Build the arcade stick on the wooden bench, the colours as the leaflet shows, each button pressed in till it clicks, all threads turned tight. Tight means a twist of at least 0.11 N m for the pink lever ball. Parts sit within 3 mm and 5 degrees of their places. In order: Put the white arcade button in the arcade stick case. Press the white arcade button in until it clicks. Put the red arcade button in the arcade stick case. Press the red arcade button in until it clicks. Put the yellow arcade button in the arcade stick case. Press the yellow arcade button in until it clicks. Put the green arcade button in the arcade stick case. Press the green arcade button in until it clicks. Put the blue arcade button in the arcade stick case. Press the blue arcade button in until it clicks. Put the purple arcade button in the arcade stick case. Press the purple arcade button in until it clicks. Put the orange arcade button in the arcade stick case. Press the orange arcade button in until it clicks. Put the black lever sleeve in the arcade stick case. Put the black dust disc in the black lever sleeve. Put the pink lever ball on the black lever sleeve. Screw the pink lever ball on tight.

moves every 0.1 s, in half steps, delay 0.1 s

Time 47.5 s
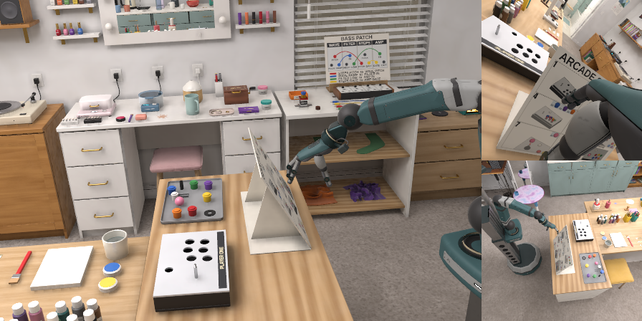C524 R542668587500600500405500532096t515488623i521606624m504606625e653597554

hold
R500498500
R500490500e500490500
R500480500e500478500
R500470500e500468500
R500462500e500462500
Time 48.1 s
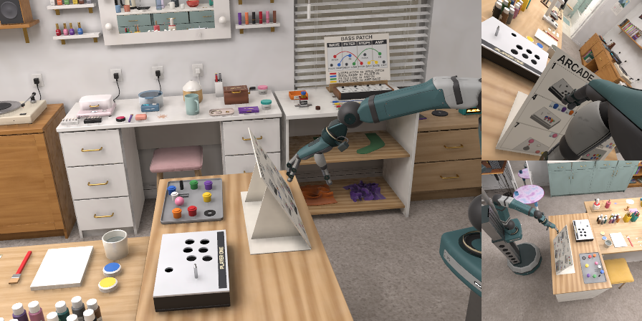C524 R542666587500600500405500532096t515488623i521606624m504606625e653595554

R500454500e500458500
R500446500e502456499
R500448500e502456499
R500456500e500458500
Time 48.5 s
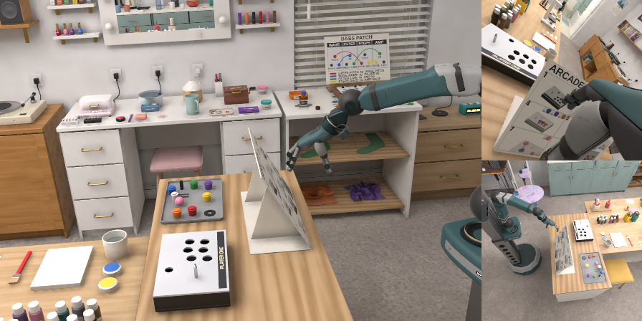C524 R542656587500600500405500532096t515488623i521606624m504606625e653586554

R500458500e500458500
R500458500e500458500
R500460500e500458500
R500460500e500458500
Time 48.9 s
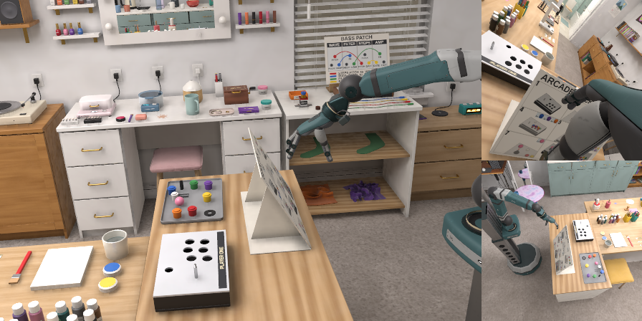C524 R542646587500600500405500532096t515488623i521606624m504606625e653577554

R500460500e500458500
R500458500e500458500
R500458500e500458500
R500458500e500458500
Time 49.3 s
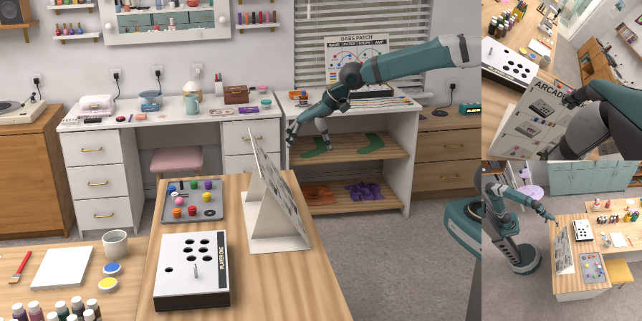C524 R542639587500600500405500532096t515488623i521606624m504606625e653568554

R500456500e500458500
R500458500e500458500
R500460500e500458500
R500460500e500458500
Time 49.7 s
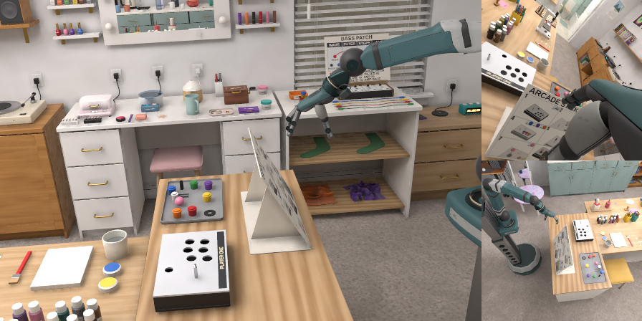C524 R542628587500600500405500532096t515488623i521606624m504606625e653559554

R500460500e500458500
R500458500e500458500
R500458500e500458500
R500458500e500458500
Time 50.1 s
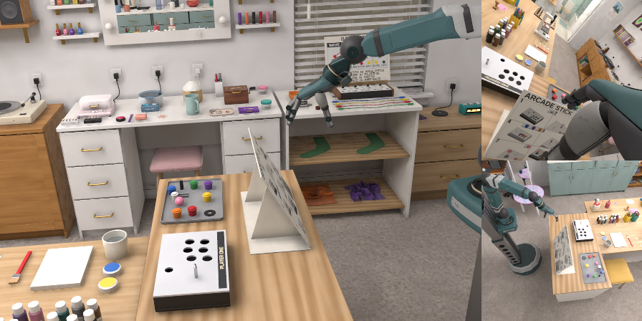C524 R542620587500600500405500532096t515488623i521606624m504606625e653550554

R500458500e500458500
R500460500e500458500
R500466500e498458501
R500478500e498464501
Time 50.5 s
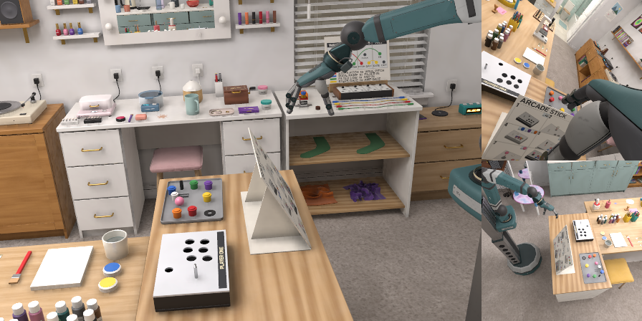C524 R542611587500600500405500532096t515488623i521606624m504606625e653541554

R500486500e498480501
hold
R500498500
hold
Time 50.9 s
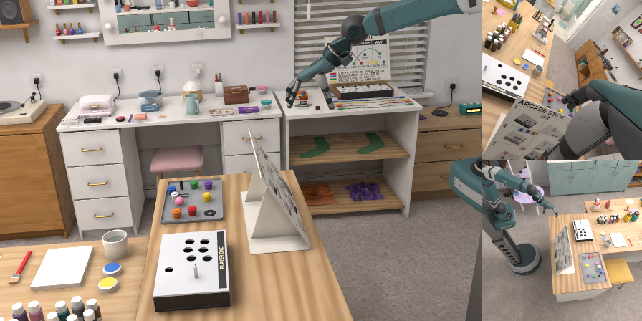C524 R543608587500600500405500532096t515488623i521606624m504606625e653537554

hold
Rm500499500
Ri498500500m500488501
Ri496500500m500457488
Ri495500500m501442464
Rm502456455
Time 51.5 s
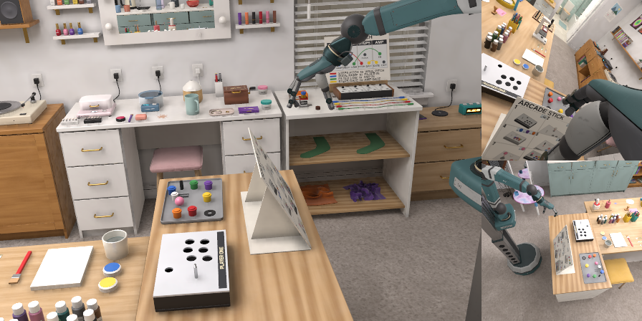C524 R542608587500600500405500532088t515488623i518605624m504576620e653537554

Ri498500500m502480465
Rm501495485
Rm500498493
Rm500500495
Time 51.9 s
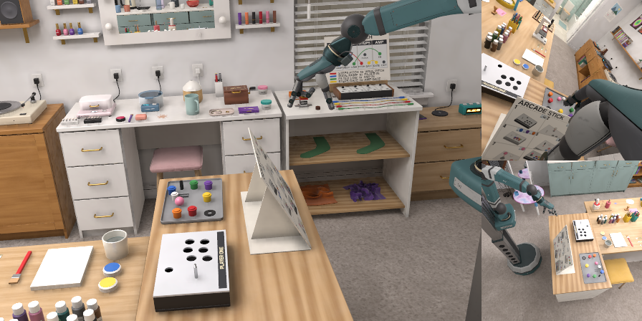C524 R542608587500600500405500532072t515488623i516605624m506543579e653537554

R506496494499498498500t500510501i499490501
R519488482499496494500t500512501i499489501
R535476465498492489500t500514501i500486501
R550466451500488484500t500512500i500487500
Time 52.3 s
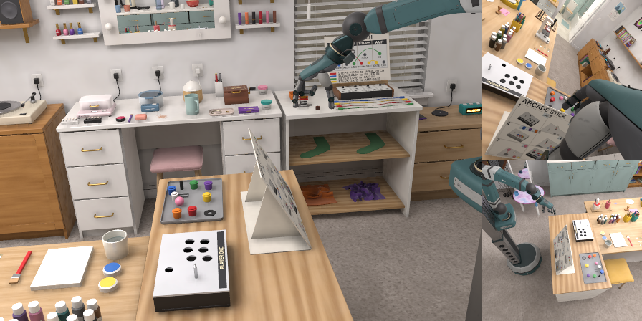C524 R545606584503600500405503530057t515498624i515595625m506544574e654537553

R560462441498484480500t500513500i500487500
R564458436498482478500t500513500i500488500
R565458433497480476500t500512500i500489500
R566458431497478476500t500509500i500495500
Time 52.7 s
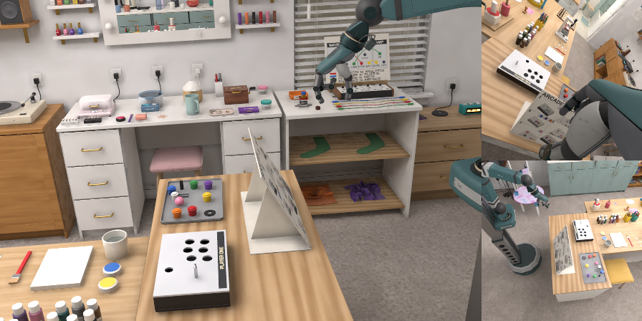C524 R558598572516599500403516518034t515513624i515579625m506544574e664536550

R566458431497478476500t500502500i500496500
R566456431499476475500t500502500
R566458431500474477500i500497500
R566458431500474477500t500509498i501489498m500500498
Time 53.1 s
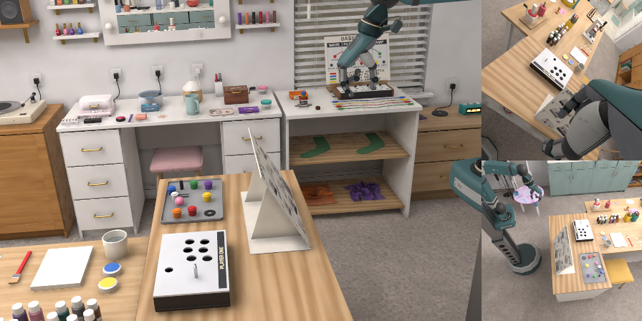C524 R573589559532595504405532502026t515518625i515574625m506544574e671536549

R565458429500472477500t500503500i500497500m500500501
R563460430500470477500t500499500i500502500m500500501
R557464436501472478500t500497501
R549470445501476483500
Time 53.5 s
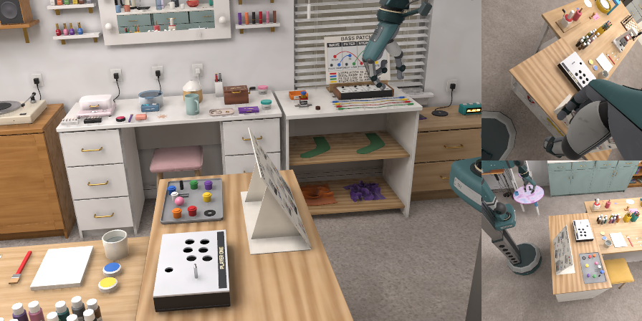C524 R587580546544589512413546483021t515522624i516571625m506544574e676537551

R534478459502482487500
R519490477500490493500
hold
hold
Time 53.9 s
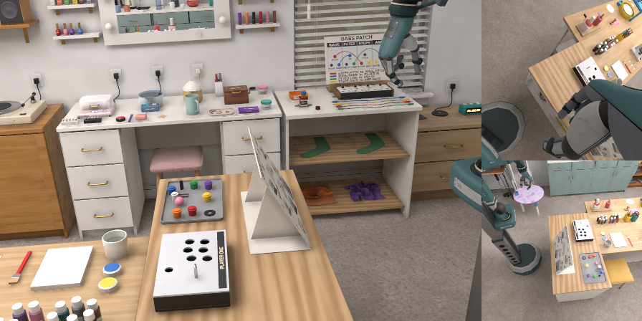C524 R593577540549585518419552474023t515521625i515573625m506544574e676537552

hold
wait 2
B500500497
B500500490
B500500482
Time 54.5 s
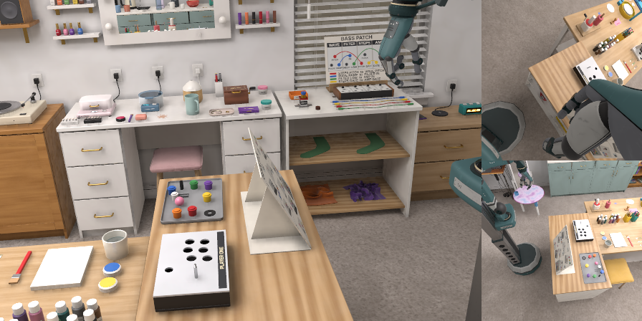C524 R594577540549585518419552474023t515521625i515573625m506544574e676537552

B500500475
B500500468
B500500460
R498498501 B500500453
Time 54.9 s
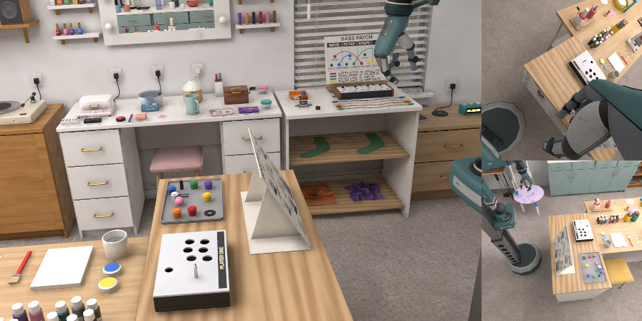C524 R593577546550585514417552481023t515521625i515573625m506544574e676537552

B500500447
R499500503 B500500442
B500500436
B500500431
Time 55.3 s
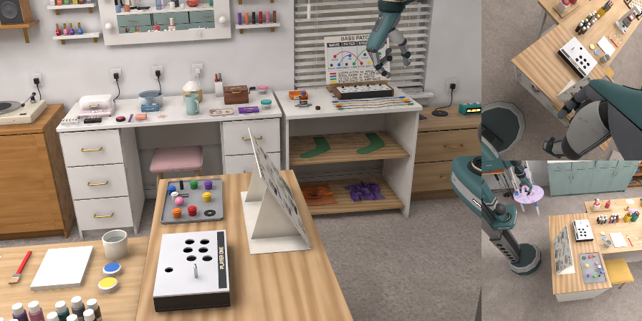C524 R592577561552585506415552495023t515521625i515573625m506544574e676537553

B500500427
B500500423
B500500420
B500500417
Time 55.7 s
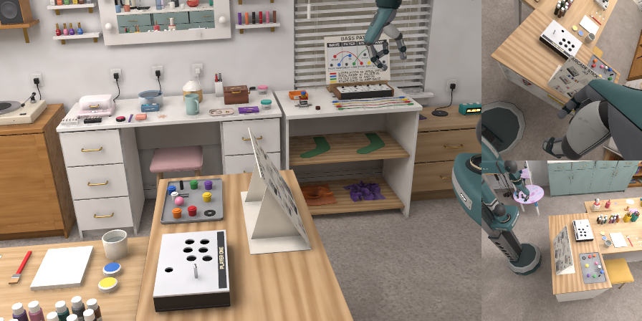C524 R596577579552585494416552513023t515521625i515573625m506544574e675537553

B500500415
B500500413
B500500414
B500500414
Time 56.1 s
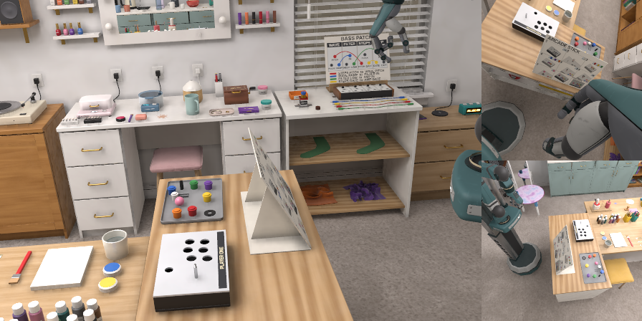C524 R604577599549585481422552534023t515521625i515573625m506544574e675537554

B500500415
B500500416
B500500418
B500500422
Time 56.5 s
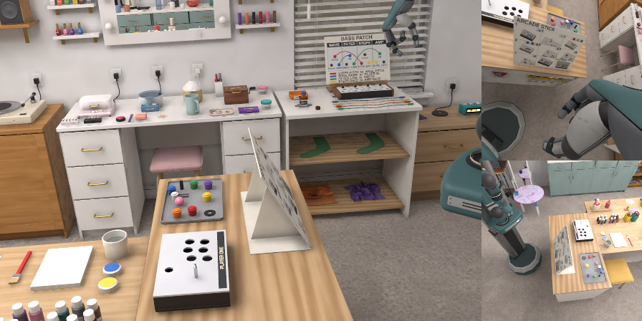C524 R617577616543585470433552552023t515521625i515573625m506544574e675537554

B500500426
B500500430
B500500434
B500500439
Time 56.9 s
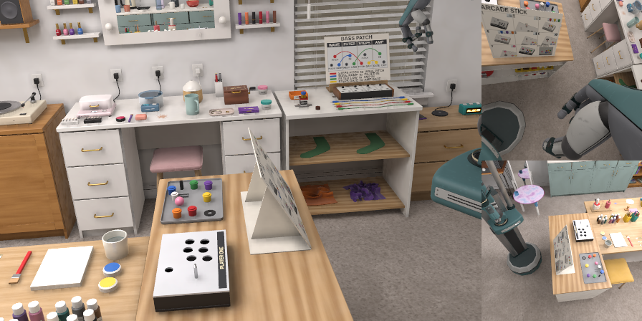C524 R632577627535585461445552565023t515521625i515573625m506544574e675537555

B500500446
B500500453
B500500459
B500500465
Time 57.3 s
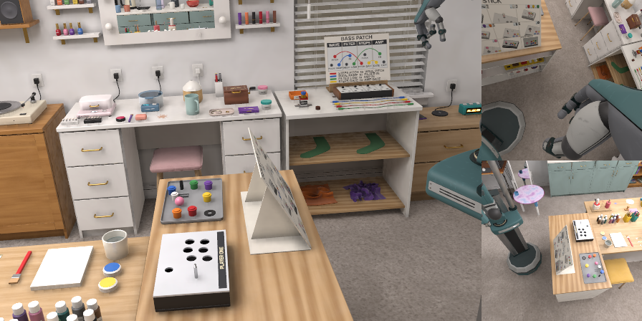C524 R644577633529585456456552573023t515521625i515573625m506544574e675537555

R500500500 B500500473
R499500498 B500500481
B500500488
B501500495
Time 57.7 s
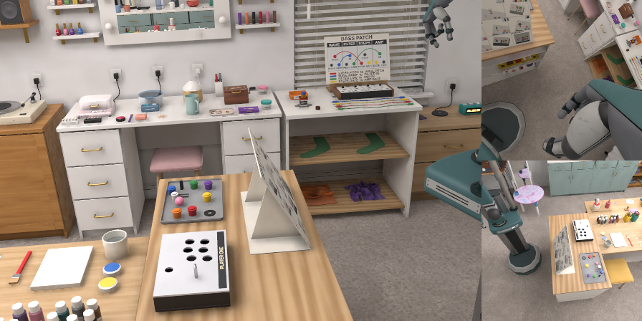C524 R649577635526585454462552576023t515521625i515573625m506544574e675537556

B506500499
B516500501
B528500501
B538500501
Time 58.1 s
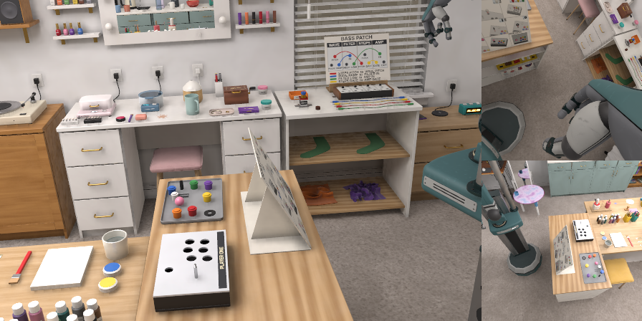C524 R648576639525585454462552576023t515521625i515573625m506544574e674537558

B547500501
B555500502
B561500502
B565500501
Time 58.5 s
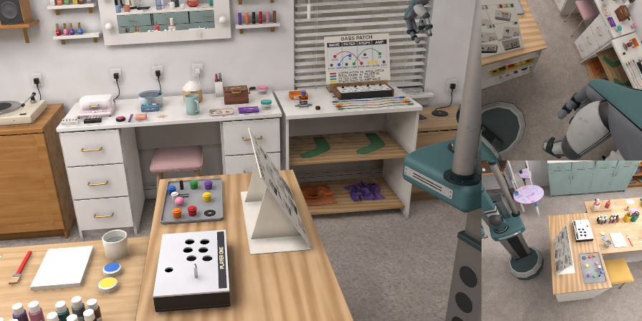C524 R639576658525585454462552576023t515521625i515573625m506544574e666537575

B569500501
B570500502
B568500502
B564500501
